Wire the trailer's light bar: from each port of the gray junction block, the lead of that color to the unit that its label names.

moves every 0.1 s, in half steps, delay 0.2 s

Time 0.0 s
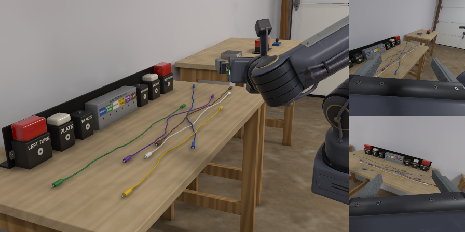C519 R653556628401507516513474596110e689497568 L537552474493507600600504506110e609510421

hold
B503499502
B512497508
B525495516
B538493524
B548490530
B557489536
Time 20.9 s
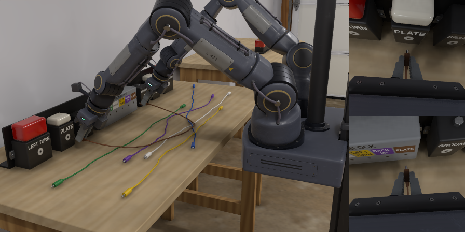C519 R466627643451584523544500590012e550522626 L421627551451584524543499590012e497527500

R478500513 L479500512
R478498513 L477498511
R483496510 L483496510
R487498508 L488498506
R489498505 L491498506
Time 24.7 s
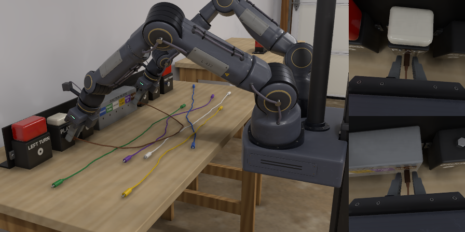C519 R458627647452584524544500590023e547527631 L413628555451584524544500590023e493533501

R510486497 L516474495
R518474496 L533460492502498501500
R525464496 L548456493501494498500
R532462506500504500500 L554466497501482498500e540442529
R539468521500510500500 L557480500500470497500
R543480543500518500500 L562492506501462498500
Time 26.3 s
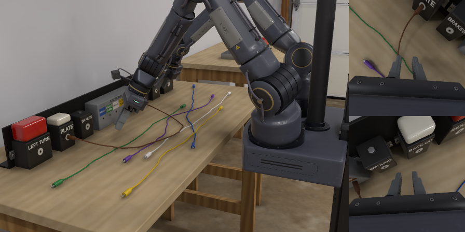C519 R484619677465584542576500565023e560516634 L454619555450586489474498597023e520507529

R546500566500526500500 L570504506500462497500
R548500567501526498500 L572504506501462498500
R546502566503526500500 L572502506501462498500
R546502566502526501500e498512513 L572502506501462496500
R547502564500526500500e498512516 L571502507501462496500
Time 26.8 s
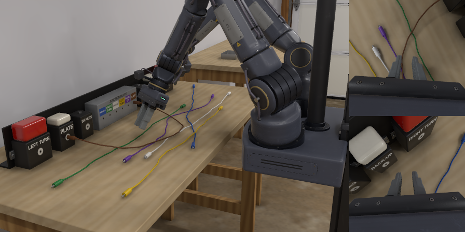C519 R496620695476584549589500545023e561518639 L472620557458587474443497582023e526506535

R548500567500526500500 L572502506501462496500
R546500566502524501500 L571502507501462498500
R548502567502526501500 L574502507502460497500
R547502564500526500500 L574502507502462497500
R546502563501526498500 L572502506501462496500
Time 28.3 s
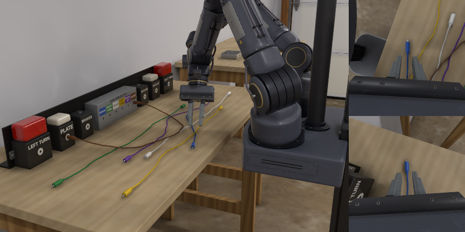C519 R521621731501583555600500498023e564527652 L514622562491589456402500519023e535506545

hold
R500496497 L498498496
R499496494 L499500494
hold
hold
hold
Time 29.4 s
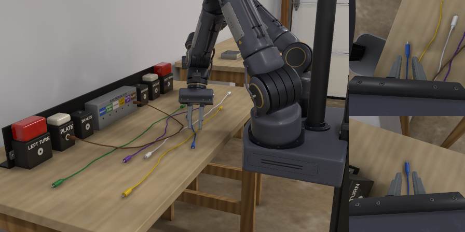C519 R521626736502583556600500498023e562530654 L513627557493589455401500515023e533507545

R502536521 L498540476
R500528510e489528509 L500530483
R502524504e488522503 L501524488e496514519
R500512500 L500514493e498510513
Le500504507
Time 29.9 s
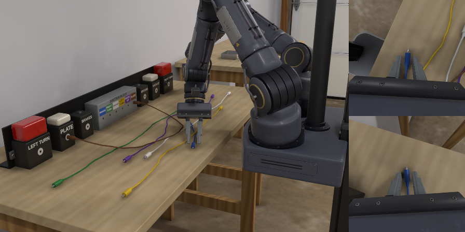C519 R521635740502583556600500497023e559539658 L512635553495589455401500511023e530511550

R501498498500500500477 L501500498500500500477
hold
hold
hold
hold
hold
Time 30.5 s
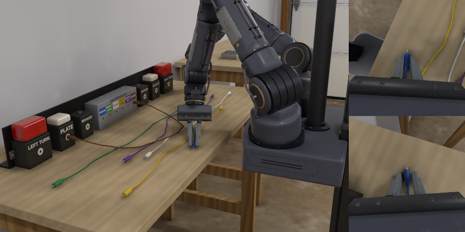C519 R521635740502583556600500497012e559539658 L512636552495589454401500511012e530512551

hold
hold
hold
R501498498
R503498500
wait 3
R499488494500498500500 L494492501500504500500
R495476489500494500500 L485480504500510500500
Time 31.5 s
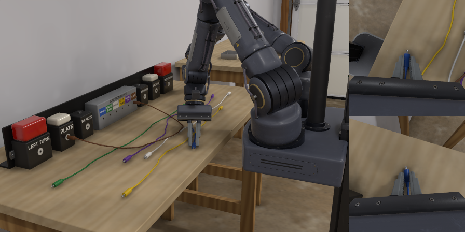C519 R521635740502583556600500497012e559539658 L512636552495589454401500511012e530512551

R487456481500486500500 L471464509500518500500
R482444470500480500500 L461452513500526500500
R474442454500474500500 L448450517502532501500
R467452436500470500500 L440456518502536501500
R458470422500468500500 L436470520500536500500
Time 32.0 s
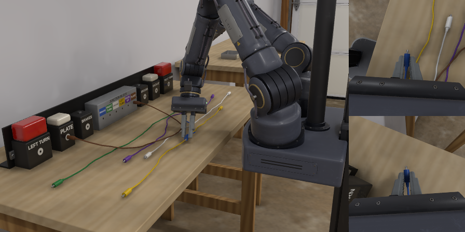C519 R517625735494583556599500511012e564530655 L504627556487589456404500529012e531508545

R452484410500468500500 L433480523500536500500
R450494406500468500500e489472460 L432488522500538500500
R451496405500470500500 L430494521502538501500
R451496405499474502500 L429498523502538501500
R454496404499478502500 L428498524502538501500
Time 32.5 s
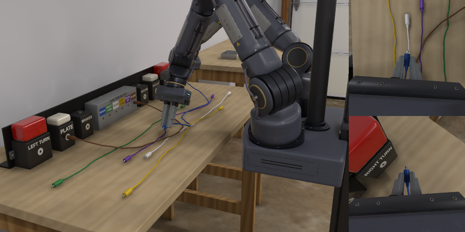C519 R505621712479583552592499538012e564520645 L486622562474589463419501559012e527508541

R455498405500480500500 L430496521499538502500
R454498404500482500500 L433496520500538503500
R452498403500482500500 L435498517502538501500
R454498404500482500500 L438498517502538501500
R455500403500480500500e479496455 L442498515500538500500
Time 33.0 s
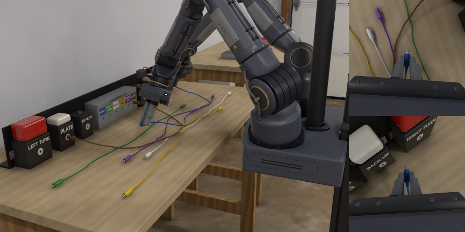C519 R492621688469583547584500554012e559517634 L468622568463589474443500582012e520511540

R455498405500478500500e481498459 L446498513500536500500
R454498404500476500500e483500463 L449498509502536501500
R454498404500478500500 L451496509502538501500
R455500403500478500500 L454496506502538501500
R454498404500480500500 L456498503502536501500
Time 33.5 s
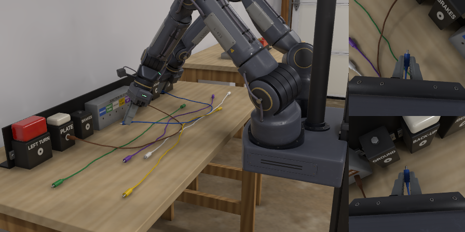C519 R478621661460583540570499571012e555516623 L452621572456589490478500597012e514514534

R454498404500480500500 L460498503500536500500
R457500407500482500500 L464498501500538500500
R455498403499482502500 L466498500502538501500
R456498404499482502500 L467500498502538501500
R455498405500482500500e476516468 L470502500500538500500
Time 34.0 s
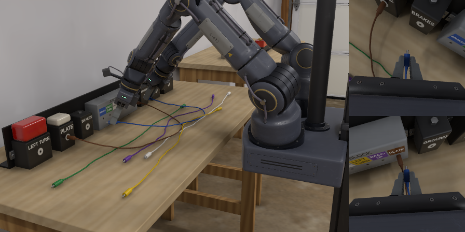C519 R467621638455583533559499581012e550517615 L443621572455589504508500600012e508516526

R457500407500482500500e476520468 L473508503500536500500
R461498415500484500500e478520472 L472516504500532500500
R467498426500488500500 L469520505502528501500
R476498445499490502500 L476522505502522501500
R486500468499494502500 L486522505499514502500
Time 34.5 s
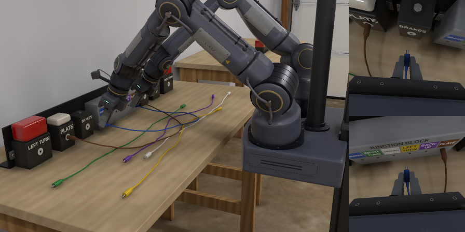C519 R456621615451583527546499589012e545522607 L434625573458589517538500593012e500523517

R495498486 L496512505499506502500
hold
hold
L503496500500500500500
hold
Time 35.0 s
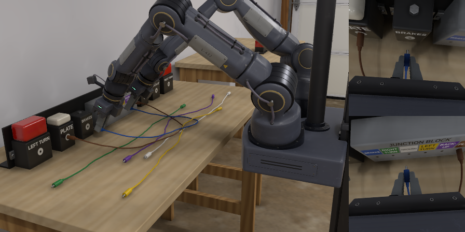C519 R453621611449583525544500590012e544523606 L432628574459589520543500590012e497526516

hold
hold
hold
R503498502 L503498502
L505498504
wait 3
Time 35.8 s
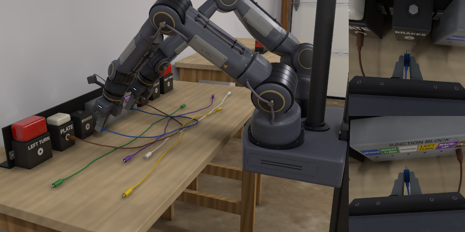C519 R454621611449583525544500590012e544523606 L432628574459589520543500590012e497526516

L498498503
L491498506
L483498510
L478496513
L479496512
L483496510
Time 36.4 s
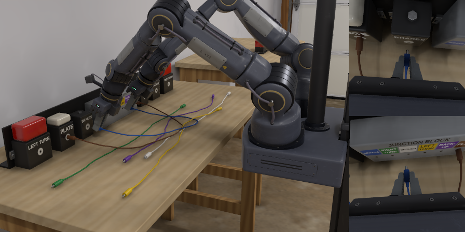C519 R454621611449583525544500590012e544523606 L429628576459589520543500590012e496529517

L487498508
L490498507
hold
hold
hold
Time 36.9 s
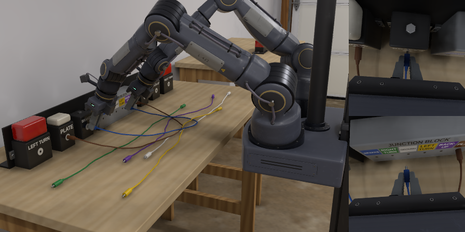C519 R454621611449583525544500590012e544523606 L426628578460589520543500590012e494532517

L493496502
L488496506
L485496507
L484496508
L485494507
L485494507
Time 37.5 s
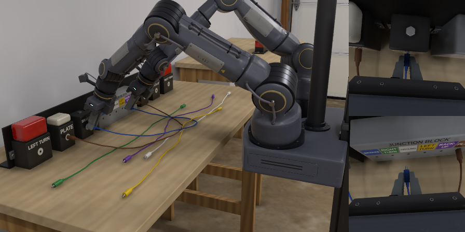C519 R454621611449583525544500590012e544523606 L424627578460590519543500590012e493533518

R502500501
hold
L493496502
L503496500
L504496498
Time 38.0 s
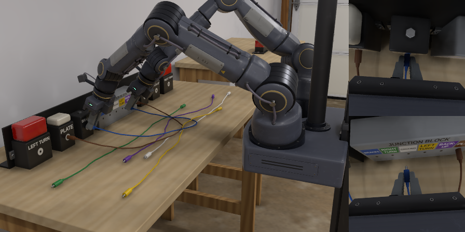C519 R454621611449583525544500590012e544523606 L424627578461590519543500590012e493534518

L507496498
hold
L506496499
hold
hold
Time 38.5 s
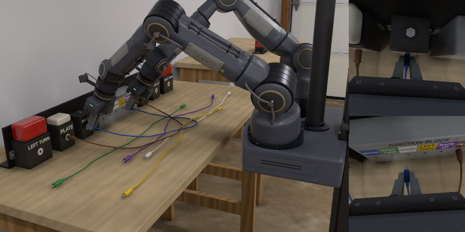C519 R454621611449583525544500590012e544523606 L424628578459589520544500590012e493532518

L503498500
L500500500500500500511
hold
hold
hold
hold
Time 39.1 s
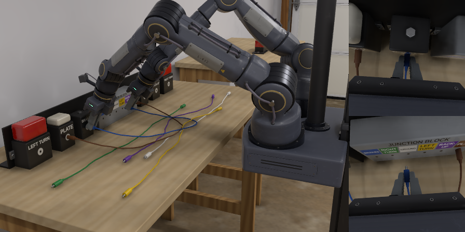C519 R454621611449583525544500590012e544523606 L424628578459589520544500590016e493533518

hold
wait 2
L508486499
R501498498 L515474493
R501498496 L523460479500496500500e521466488
R500498493 L523456465500492500500
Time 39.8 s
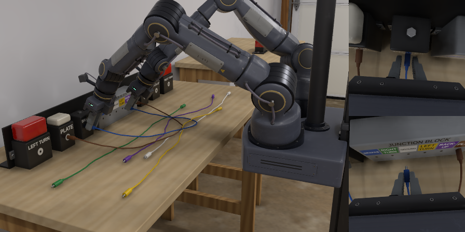C519 R453621611449583525544500590012e544523606 L425625577459589520543500590023e494531517

R500498490 L515466452499480502500
R497498488 L505482442498468503500
R493500485 L498494439498462503500
R493500482 L496498435499460502500
R493498480 L495500429499460502500
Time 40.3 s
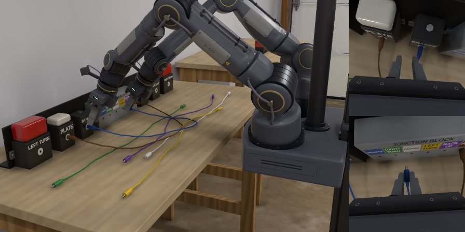C519 R452621608449583525544500590012e543524605 L427619563454588509520501598023e501521515

R494496478 L496502430498462503500
R490498476 L495502429499462504500
R489498475 L495502429499460504500
R488500472 L495502429498460503500
R488498472 L496502430498460503500
